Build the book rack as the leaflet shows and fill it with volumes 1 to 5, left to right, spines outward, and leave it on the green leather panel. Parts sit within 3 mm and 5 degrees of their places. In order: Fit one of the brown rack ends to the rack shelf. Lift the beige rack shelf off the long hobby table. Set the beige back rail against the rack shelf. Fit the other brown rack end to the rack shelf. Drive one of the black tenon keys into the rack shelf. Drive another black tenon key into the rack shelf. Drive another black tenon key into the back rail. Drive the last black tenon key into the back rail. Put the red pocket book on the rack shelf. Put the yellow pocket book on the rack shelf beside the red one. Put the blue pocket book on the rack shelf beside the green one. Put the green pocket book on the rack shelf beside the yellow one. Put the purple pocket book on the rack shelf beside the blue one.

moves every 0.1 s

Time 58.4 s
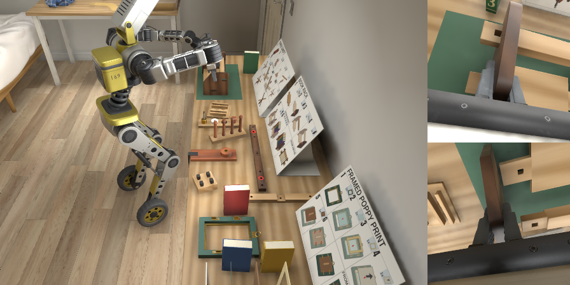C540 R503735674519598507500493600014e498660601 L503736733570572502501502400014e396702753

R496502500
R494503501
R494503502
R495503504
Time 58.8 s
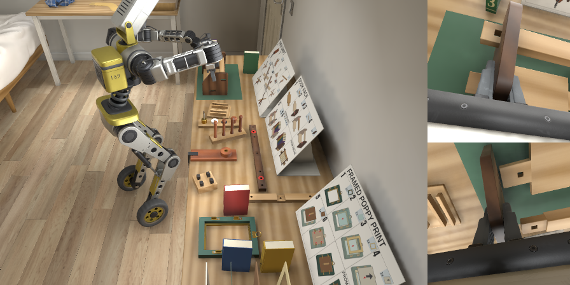C540 R501735674519598507500493600014e498660602 L503736733570572502501502400014e396702753

R501499499500500500500 L500500500500500500500
hold
hold
hold
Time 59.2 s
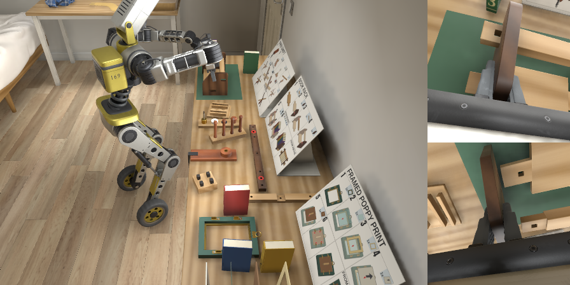C540 R502735674519598507500493600014e498660602 L503736733570572503501503400014e396702753

hold
hold
R500499497
R500500494
hold
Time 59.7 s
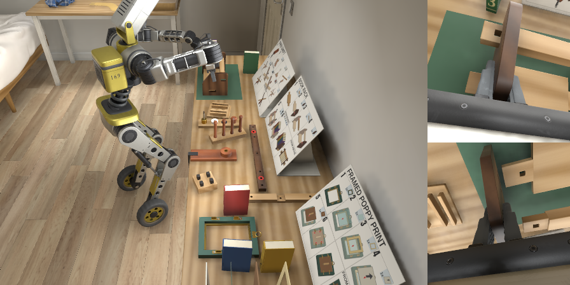C540 R502735673519598507500493600014e498660600 L503736733570572503501503400014e396702753

R500500498
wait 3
R499500500
R498501502
R498502504
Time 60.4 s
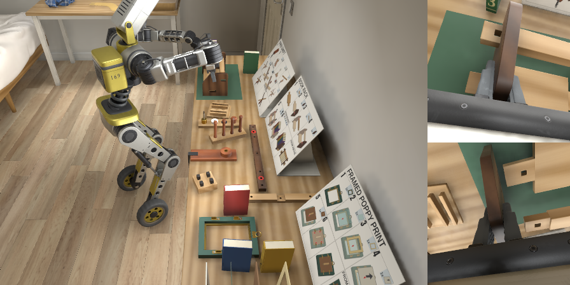C540 R502735673519598507500493600014e498660600 L503736733570572503501503400014e396702753

R497504505501500500500
R500499499500500500500 L500500500500500500500
hold
hold
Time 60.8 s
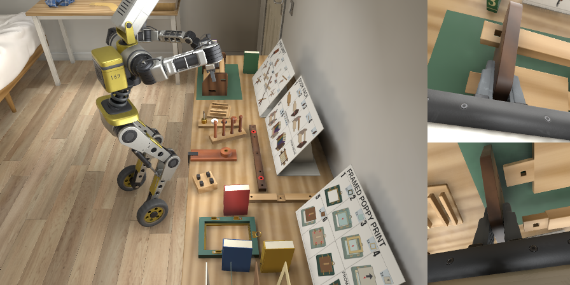C540 R501735673519598506500494600014e498660601 L503736733569572503501504400014e396702753

hold
hold
hold
R500500497
R500500494
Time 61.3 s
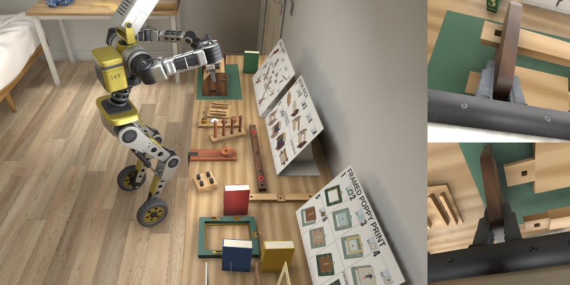C540 R501735672519598506500494600014e498660600 L503736733569572503501504400014e396702753

hold
hold
hold
hold
R499501501
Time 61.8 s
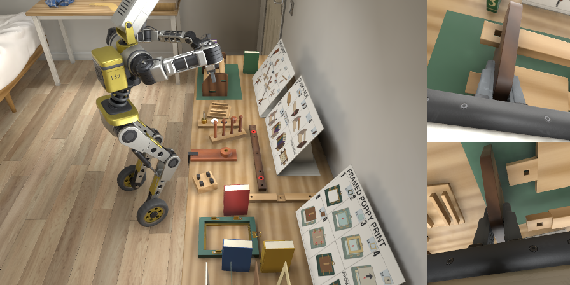C540 R501735671519598506500494600014e498660599 L503736733569572503501504400014e396702753

R499502503501500500500
R498503505
R498504506502500501500
R500500500500500500500 L500500500500500500500
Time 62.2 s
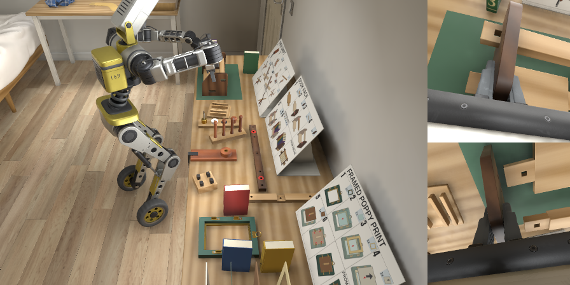C540 R501735673519598506500494600014e498660600 L503736733569572503501504400014e396702753

R500500498501500500500
hold
hold
hold
hold
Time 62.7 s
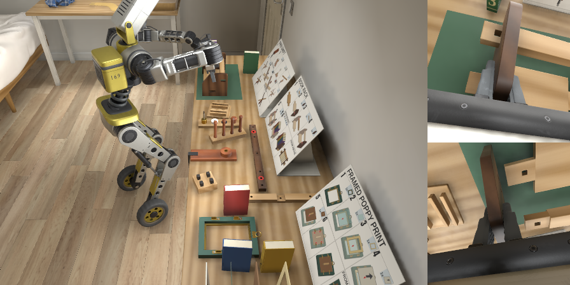C540 R501735672519598507500493600014e499660599 L503737733569572504501504400014e396702753

R500501499
R500501496501500500500
R500502494
R500502495
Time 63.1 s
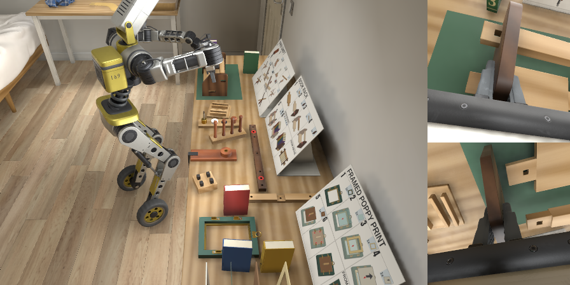C540 R501735671519598509500491600014e499661598 L503736733569572504501504400014e396702753

R500502497
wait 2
R500502499
R499504501498500501500
R499505502
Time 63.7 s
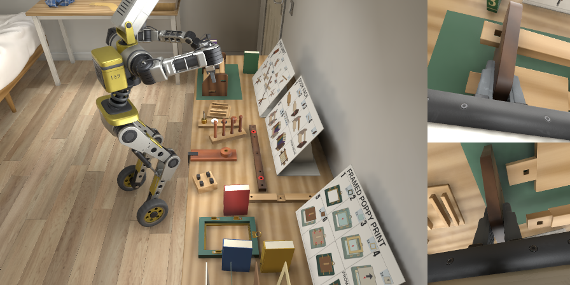C540 R501735671519598508500492600014e499661598 L503736733569572504501504400014e396702752

R499507504
R500500500500500500500 L500500500500500500500
hold
hold
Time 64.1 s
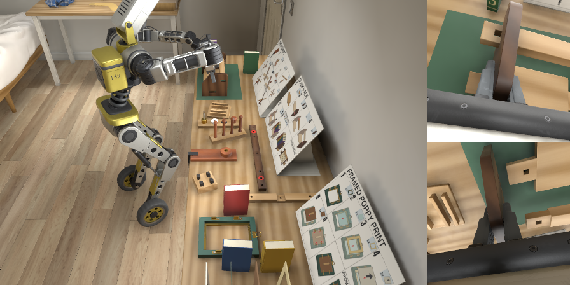C540 R501735671519598508500492600014e499661598 L503737734569572504501505400014e396702752

hold
hold
hold
R500500496
R500500493
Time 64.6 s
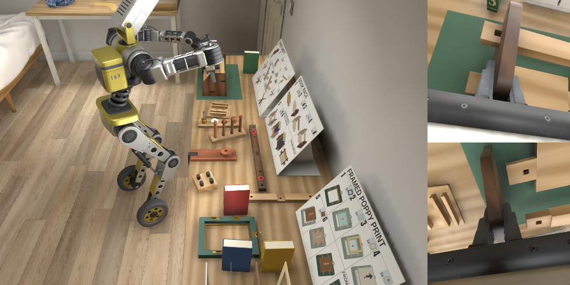C540 R501735671519598508500492600014e499661598 L503737734569572504501505400014e396702752

hold
hold
hold
R500497500498500500500 L500497497496500499500
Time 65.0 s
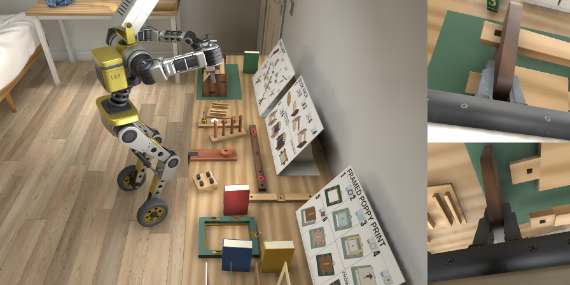C540 R501735670519598508500492600014e499661597 L503737734569572504501505400014e396702752

R499493500496500499500 L499495495494500498500
R498490501495500499500 L499495495493500498500
R497491502495500499500 L499496496493500498500
L500497497
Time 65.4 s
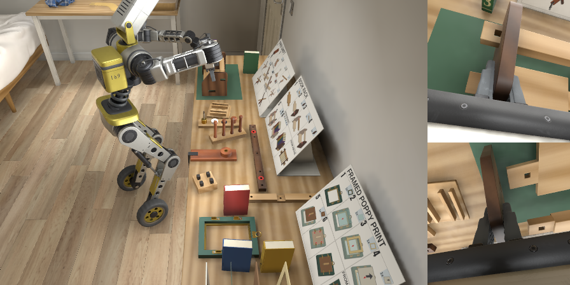C540 R501732670520598501500499600014e498659600 L503735732571571498501496400014e395703753

hold
L499498499
hold
hold
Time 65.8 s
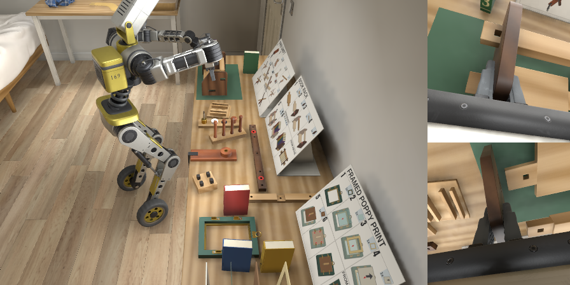C540 R501732670520598500500500600014e498659601 L503735731571570497501495400014e395703753

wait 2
R500498501
R500498504
R499498506
R499499506
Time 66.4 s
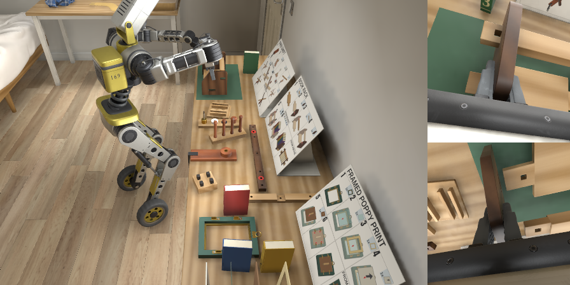C540 R501731671520598500500500600014e498659602 L503735731571570497501496400014e395703753

R500499505
R500499505
R500499505
R500499505
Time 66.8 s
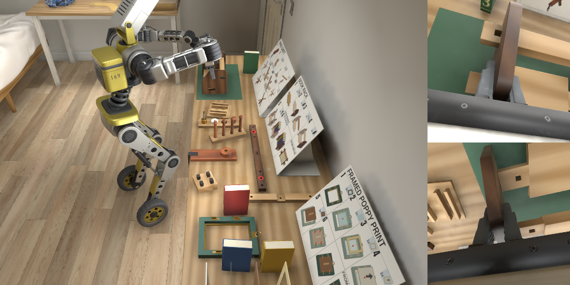C540 R501731673520598501500500600014e498659604 L503735731571570497501496400014e395703753

R499499505
R499499506
R500500506
R500500505
